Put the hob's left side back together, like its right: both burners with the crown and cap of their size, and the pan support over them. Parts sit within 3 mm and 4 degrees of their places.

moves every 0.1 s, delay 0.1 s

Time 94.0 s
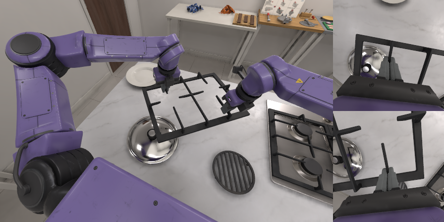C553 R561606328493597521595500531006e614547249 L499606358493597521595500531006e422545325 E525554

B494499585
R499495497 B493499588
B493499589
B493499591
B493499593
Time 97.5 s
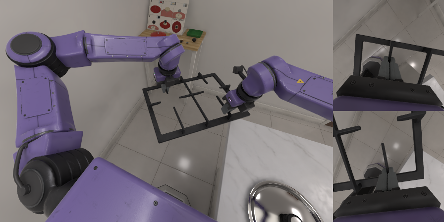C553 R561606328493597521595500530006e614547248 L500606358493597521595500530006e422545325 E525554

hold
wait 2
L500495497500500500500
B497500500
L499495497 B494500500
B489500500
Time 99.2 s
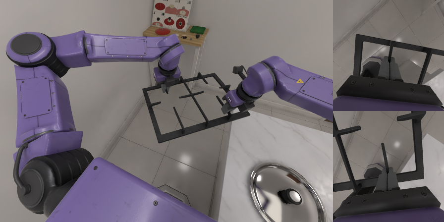C553 R561606328493598521595500530006e614547248 L500606358493597521595500530006e422545325 E525554

B451500502
B447500501
B444500502
B442500502
B439500502
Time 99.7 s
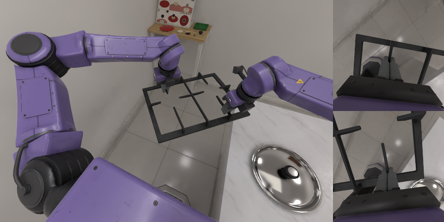C553 R561606328493598521595500530006e614547248 L500606358493597521595500530006e422545325 E525554

B436500502
B434500502
B432500503
B430500503
B427500503
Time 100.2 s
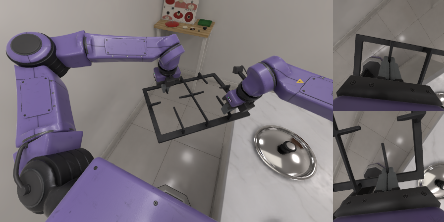C553 R561606328493598521595500530006e614547248 L500606358493597521595500530006e422545325 E525554

B426500502
B424500502
B422500502
B420500503
B420500503
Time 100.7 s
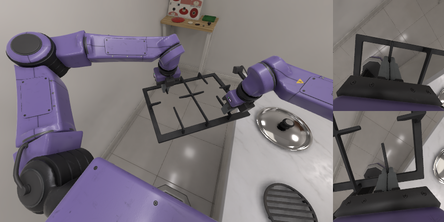C553 R561606328493598521595500530006e614547248 L500606358493597521595500530006e422545325 E525554

B419500503
B418500503
B417500503
B416500503
B416500503
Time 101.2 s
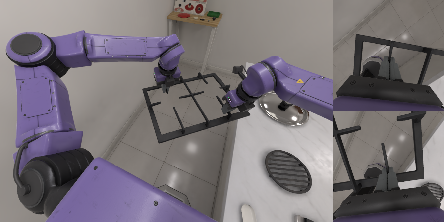C553 R561606328493598521595500530006e615547248 L500606358493597521595500530006e422545325 E525554

B416500503
B416500503
B416500503
B416499503
B417499503
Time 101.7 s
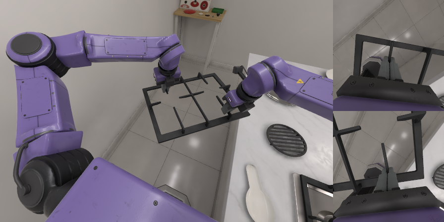C553 R561606328493598521595500530006e615547248 L500606358493597521595500530006e422545325 E525554

B417500502
B418500500
B419500501
B421500503
B422500502
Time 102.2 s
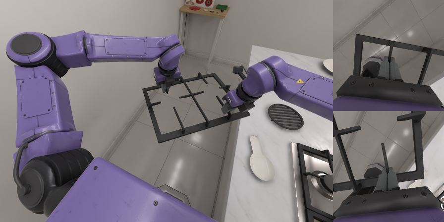C553 R561606328493597521595500530006e615547249 L500606358493597521595500530006e422545325 E525554

B424500503
B425500503
B427500503
B429500502
B431500502
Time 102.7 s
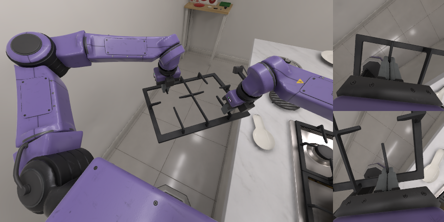C553 R561606328493598521595500530006e615547248 L500606358493597521595500530006e422545325 E525554

B433500502
B436499503
B439499502
B441500501
B444500499
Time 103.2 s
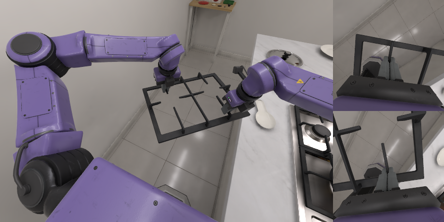C553 R561606328493597521595500530006e615547249 L500606358493597521595500530006e422545326 E525554

B447500501
B450500502
B453500501
B456500501
B460500502
